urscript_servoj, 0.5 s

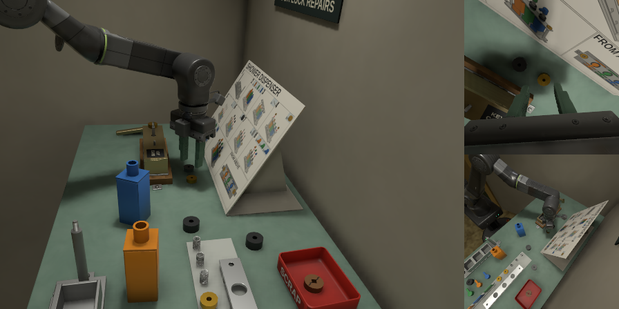R joints -23 53 53 0 74 -15, 680 196 67, -1 0 -100, 62 -79 -1, 41. Torso joints 409. Camera 551 -613 498, 25 86 -45, 97 -24 8
servoj([-0.4039, 0.9246, 0.9215, 0.0058, 1.2978, -0.2628])
rq_move(161)
set_torso([0.409])

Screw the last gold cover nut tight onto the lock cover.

servoj([-0.3967, 0.9371, 0.9316, 0.0044, 1.2755, -0.3304])
